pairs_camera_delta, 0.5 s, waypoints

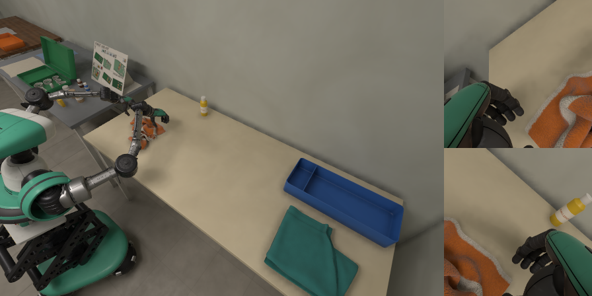R -389 -155 1338, -2 67 74, 57 -60 56, 43, tips 15 18 125, 21 76 126, 4 76 125, -13 77 122, -28 79 109. L -592 -238 1409, 0 66 75, -46 67 -59, 43, tips 15 -18 124, 21 -75 126, 4 -76 125, -12 -76 122, -28 -78 109. Base. Camera 1761, 1 -68 -74

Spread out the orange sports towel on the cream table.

R: position x=+0 y=+3 z=+4 rotation rx=+0.0 ry=-0.4 rz=-0.5 thumb thumb_x=+0 thumb_y=+1 thumb_z=+0 index index_x=+0 index_y=+1 index_z=+0 middle middle_x=+0 middle_y=+0 middle_z=+0 ring ring_x=+0 ring_y=+0 ring_z=+0 little little_x=+0 little_y=-1 little_z=+0 | L: position x=+12 y=+3 z=+11 rotation rx=-0.9 ry=-1.3 rz=-0.3 grip=+1 thumb thumb_x=+0 thumb_y=-1 thumb_z=+0 index index_x=+0 index_y=+0 index_z=+0 middle middle_x=+0 middle_y=+1 middle_z=+0 ring ring_x=+0 ring_y=-1 ring_z=+0 little little_x=+0 little_y=+1 little_z=+0 | base forward=+0 left=+0 turn_left=+0.0
